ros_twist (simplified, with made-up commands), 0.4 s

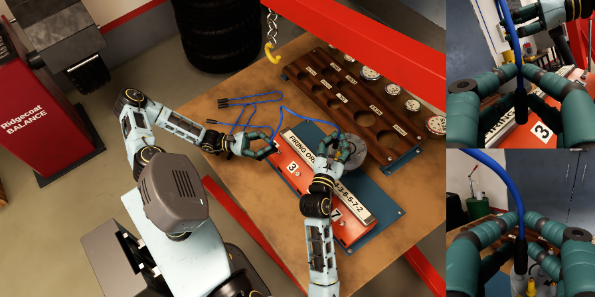R 573 7 283, 84 55 2, 55 -84 0, 3, tips 18 -9 132, 19 11 132, -19 13 131, -19 -13 131. L 433 153 194, 62 -75 22, -68 -66 -33, 2, tips 18 8 131, 19 -10 132, -19 -12 131, -19 13 131. Base. Camera 81 -326 1215, 19 48 -86, 83 -55 -12

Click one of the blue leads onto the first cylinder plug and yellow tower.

right_twist: {linear: {x: 0.028, y: -0.004, z: -0.030}, angular: {x: 0.00, y: 0.01, z: -0.05}}
right_gripper: {position: 0.000}
right_thumb: {thumb_x: 0.000, thumb_y: 0.000, thumb_z: 0.000}
right_index: {index_x: 0.000, index_y: 0.000, index_z: 0.000}
right_middle: {middle_x: 0.000, middle_y: 0.000, middle_z: 0.000}
right_ring: {ring_x: 0.000, ring_y: 0.000, ring_z: 0.000}
left_twist: {linear: {x: 0.002, y: 0.034, z: -0.058}, angular: {x: -0.11, y: -0.17, z: 0.05}}
left_gripper: {position: 0.000}
left_thumb: {thumb_x: 0.000, thumb_y: 0.000, thumb_z: 0.000}
left_index: {index_x: 0.000, index_y: 0.000, index_z: 0.000}
left_middle: {middle_x: 0.000, middle_y: 0.000, middle_z: 0.000}
left_ring: {ring_x: 0.000, ring_y: 0.000, ring_z: 0.000}
cmd_vel: {linear: {x: 0.000, y: 0.000}, angular: {z: 0.000}}
